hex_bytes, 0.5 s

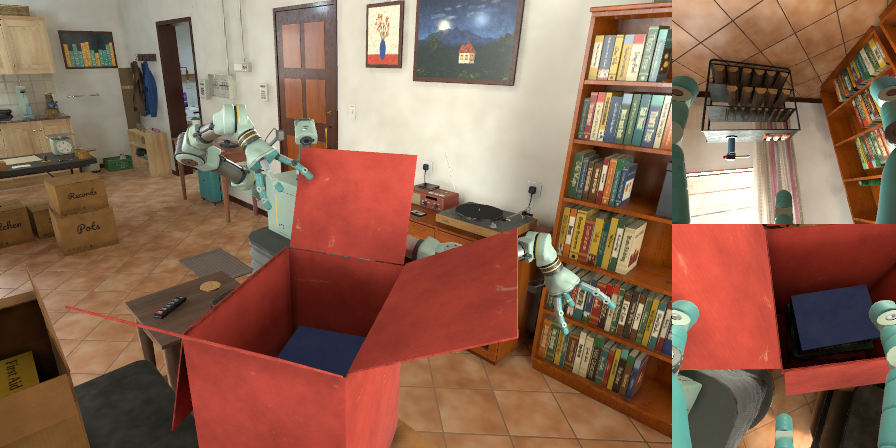R -139 339 1159, 58 75 -32, -74 32 -60, 142, tips 0 -82 147, 71 41 147, -71 41 147. L 711 708 1127, 56 79 -24, 13 20 97, 142, tips 0 82 147, 71 -41 147, -71 -41 146. Camera 1672, 0 35 93, 100 1 0

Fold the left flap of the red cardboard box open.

5BB61F85E5DA6BB79C0008008008008008008008008008008007FF800800800800000800800800800800800800800800
